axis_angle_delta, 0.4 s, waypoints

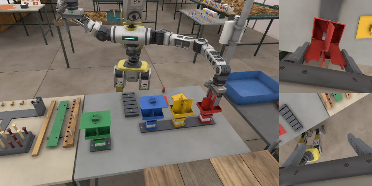R 301 -300 1317, 0 0 -100, 0 -100 0, 110. L 455 572 997, 0 0 -100, -96 -27 0, 81. Base. Camera 1296 199 1651, -79 -8 -61, -12 99 3

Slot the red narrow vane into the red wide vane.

right position: 0.0 0.0 0.0
left position: 0.0 0.0 -2.1; rotation: -0.37 -0.87 -0.34 0.1; gripper: 7.1
base: 0.0 0.0 0.0
